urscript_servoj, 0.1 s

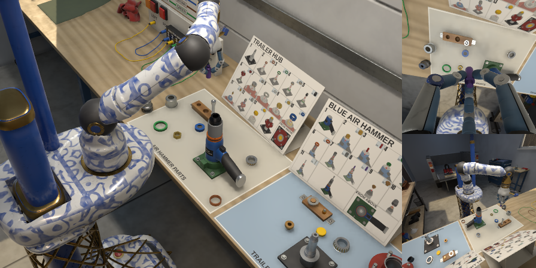R joints 35 54 81 92 126 -81 -21, 535 105 292, 2 1 -100, -31 -95 -1, 14, tips 0 -14 145, 14 8 146, -12 7 145. Torso joints 591. Base. Camera -284 -983 1231, 43 59 -68, 81 -58 0
servoj([0.6184, 0.9339, 1.4202, 1.6034, 2.1992, -1.4147, -0.3670])
rq_move(231)
set_thumb([0.000, -0.014, 0.145])
set_index([0.014, 0.008, 0.146])
set_middle([-0.012, 0.007, 0.145])
set_torso([0.591])
set_base([0.000, 0.000, 0.0000])

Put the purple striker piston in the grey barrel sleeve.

servoj([0.7953, 0.8920, 1.4733, 1.7365, 2.2331, -1.3857, -0.3290])
rq_move(254)
set_thumb([0.000, -0.004, 0.140])
set_index([0.000, 0.000, 0.138])
set_middle([0.000, 0.000, 0.138])
set_base([0.000, 0.000, 0.0001])
